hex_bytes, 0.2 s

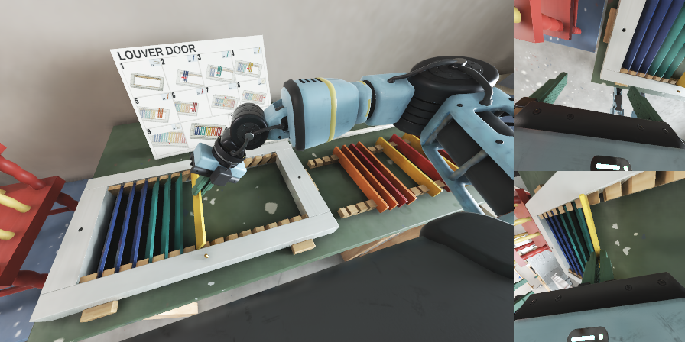R -143 356 231, -61 76 -20, 73 65 21, 5. L -396 228 29, 0 100 0, 96 0 28, 110. Base. Camera 1257, 0 77 63, 100 0 0

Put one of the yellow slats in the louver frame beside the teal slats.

7F17FE8417FB81E805FFF800800800800800800000800800800
